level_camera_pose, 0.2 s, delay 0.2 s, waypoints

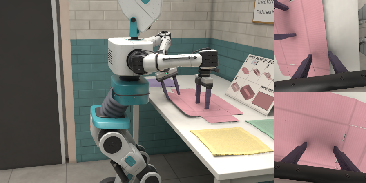R 379 521 1600, 0 100 0, 27 0 -96, 100. L 224 502 1718, 33 94 6, -92 34 -19, 62. Base. Camera 536, 0 27 96, 100 -1 0
R595630650500600500527500404100 L556625679533594506408534481062 B500500500

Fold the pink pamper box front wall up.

R595631650500600500528500404100 L558621680539592508410540482059
